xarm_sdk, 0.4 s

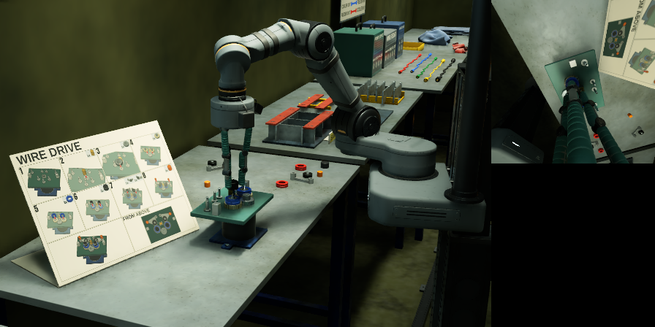R 482 222 163, 0 -1 -100, 98 22 0, 27. Base. Camera 180 1736 699, 17 -94 -31, -98 -18 1
arm.set_servo_cartesian([481.9, 222.3, 162.9, -179.8, 0.8, 102.6])
arm.set_gripper_position(178)
base.move(0.0, 0.0, 0.0)

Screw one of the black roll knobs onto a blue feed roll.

arm.set_servo_cartesian([480.9, 222.1, 155.9, -179.8, 0.4, 102.7])
arm.set_gripper_position(143)
base.move(0.0, -0.1, 0.0)
